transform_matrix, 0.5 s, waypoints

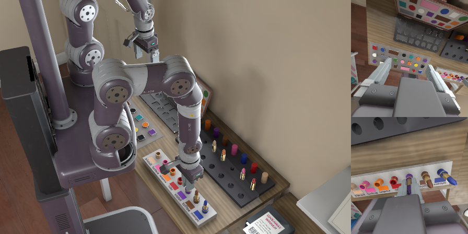R 291 -200 67, -1 0 -100, 28 -96 0, 13. L 294 275 254, 1 0 -100, 35 -94 0, 94. Base. Camera -28 -1000 1260, 23 67 -71, 94 -33 -1
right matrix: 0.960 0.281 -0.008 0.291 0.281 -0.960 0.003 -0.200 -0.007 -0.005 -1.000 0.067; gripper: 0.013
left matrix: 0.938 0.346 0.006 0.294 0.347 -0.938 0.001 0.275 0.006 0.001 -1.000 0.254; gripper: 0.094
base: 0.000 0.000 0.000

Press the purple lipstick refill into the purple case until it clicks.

right matrix: 0.960 0.281 -0.008 0.291 0.281 -0.960 0.003 -0.200 -0.007 -0.005 -1.000 0.056; gripper: 0.000
left matrix: 0.938 0.347 0.006 0.294 0.347 -0.938 0.001 0.275 0.006 0.001 -1.000 0.254
